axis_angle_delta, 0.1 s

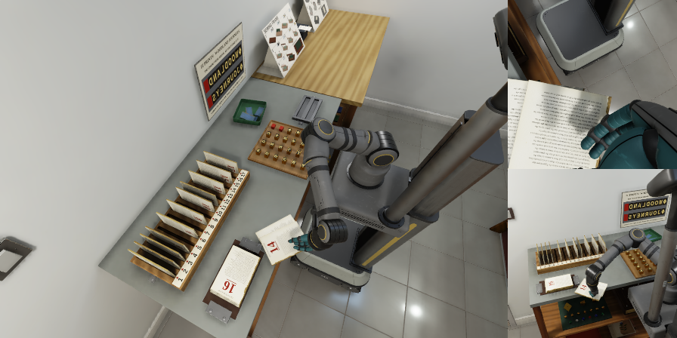R 227 397 59, 78 17 -60, -58 -17 -80, 22, tips 13 22 105, 18 57 106, 4 57 105. Base. Camera 206 701 887, 28 -52 -81, -90 -43 -4

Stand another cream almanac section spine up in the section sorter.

position: -3.0 1.6 0.1; rotation: 0.36 -0.76 -0.54 9.5; gripper: 2.2; thumb: 0.0 0.0 0.0; index: 0.0 0.0 0.0
base: 0.0 0.0 0.0
